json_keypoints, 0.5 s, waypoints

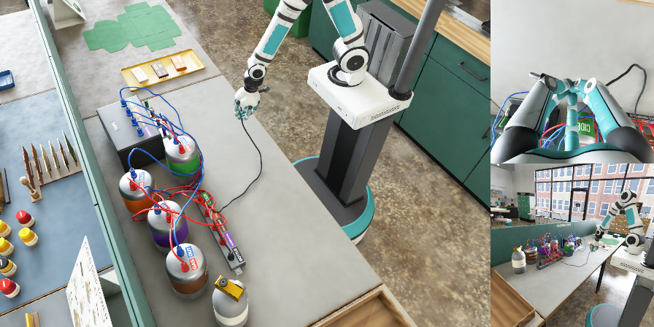R 454 -151 139, 21 -8 -97, 73 68 10, 9, tips 0 -12 146, 5 -2 143, 9 7 146, -8 11 147, -14 -5 147. Base. Camera 1008 910 1285, -30 -56 -78, -88 47 0
{"arm": {"points": [429.0, -141.8, 255.9, 443.8, -161.1, 137.6, 464.7, -141.5, 140.5], "thumb": [0.0, -11.7, 146.2], "index": [4.9, -2.4, 143.1], "middle": [9.3, 7.4, 146.0], "ring": [-7.7, 11.2, 146.5], "little": [-13.9, -4.8, 146.5]}, "base": [0.0, 0.0, 0.000]}

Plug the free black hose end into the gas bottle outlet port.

{"arm": {"points": [447.1, -39.2, 330.5, 498.2, -51.6, 222.2, 511.4, -38.1, 228.7], "thumb": [0.0, 4.5, 135.0], "index": [-12.1, 3.7, 130.0], "middle": [-7.6, -10.6, 129.0], "ring": [7.5, -9.9, 129.5], "little": [10.3, 3.2, 129.4]}, "base": [0.0, -0.1, 0.000]}
